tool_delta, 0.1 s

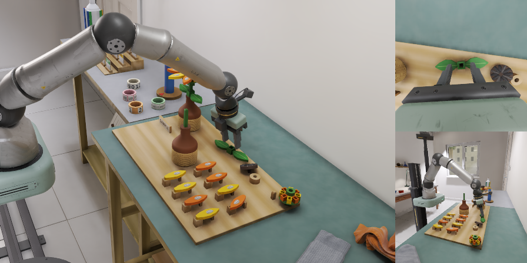R 145 759 1200, 19 97 17, 67 0 -74, 44. Base. Camera 816, 2 52 85, 100 -5 0

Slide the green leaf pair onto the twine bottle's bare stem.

R498501515500500500500
